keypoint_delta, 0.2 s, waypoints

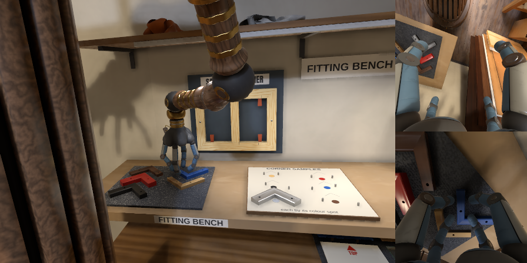R -99 424 1038, 0 100 0, 98 0 -19, 54, tips 0 -36 179, 38 0 179, 0 37 179, -38 0 179. L -531 122 904, 0 100 0, -60 0 -80, 195, tips 0 110 179, 110 0 179, 0 -110 179, -110 0 179. Base. Camera 465, -2 25 97, 100 7 0

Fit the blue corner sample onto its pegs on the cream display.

R501506498510500498489500503t500506500i494500500m500494500r506500500 L500500500 B500500500
